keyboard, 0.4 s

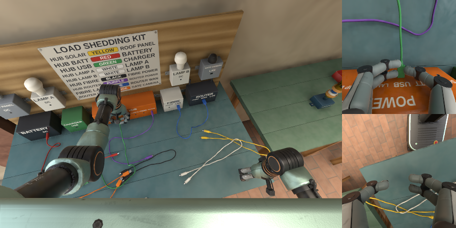R 338 739 144, 0 100 0, -100 0 0, 37, tips 0 -27 130, 12 26 131, -12 26 131. L -266 777 428, -8 100 -3, -97 -8 -22, 7, tips 0 17 131, 12 -4 134, -12 -9 134. Base. Head 0 58. Camera 816, 0 85 52, 100 0 0

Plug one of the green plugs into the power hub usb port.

R> x1 L> z2 thumb 0 21 12 index 0 -19 14 middle 0 -21 14
